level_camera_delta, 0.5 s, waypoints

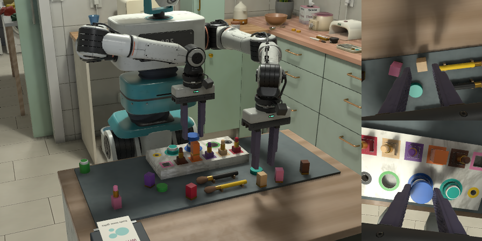R 33 607 1371, -1 100 0, -93 -1 -36, 43. L 229 615 1183, -1 100 0, -92 -1 -39, 41. Base. Camera 698, 0 38 93, 100 1 0

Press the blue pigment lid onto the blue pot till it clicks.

R502509502500500500486 L501512498499500499500 B500500500
